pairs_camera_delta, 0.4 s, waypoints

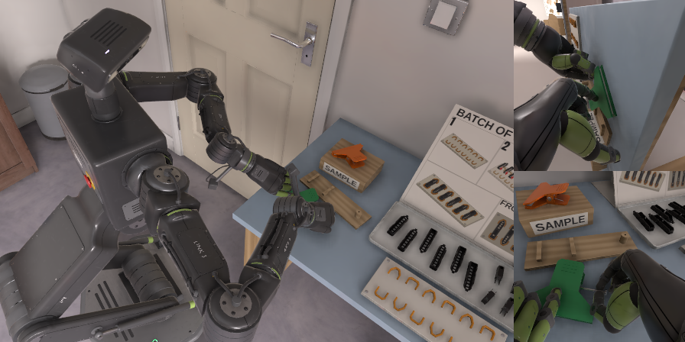R 147 121 1110, -15 25 96, 99 -1 16, 0, tips 17 37 106, 19 51 108, 7 44 68, -10 41 60, -22 40 55. L 80 39 1147, 59 12 80, -60 -60 53, 59, tips 15 4 124, 15 -97 126, 7 -44 74, -10 -40 66, -22 -39 60. Base. Camera 892, 5 -68 -73

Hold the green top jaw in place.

R: position x=-2 y=-5 z=+5 rotation rx=-0.4 ry=+0.1 rz=-0.2 thumb thumb_x=+0 thumb_y=+2 thumb_z=-1 index index_x=+0 index_y=-2 index_z=-1 middle middle_x=+0 middle_y=+0 middle_z=-1 ring ring_x=+0 ring_y=+0 ring_z=-1 little little_x=+1 little_y=+0 little_z=-1 | L: position x=+0 y=+0 z=+1 rotation rx=+0.2 ry=-0.9 rz=-0.3 thumb thumb_x=+0 thumb_y=+0 thumb_z=+0 index index_x=+1 index_y=+0 index_z=-1 middle middle_x=+0 middle_y=+0 middle_z=+0 ring ring_x=+0 ring_y=+0 ring_z=+0 little little_x=+0 little_y=+0 little_z=+0 | base forward=+0 left=+0 turn_left=+0.0
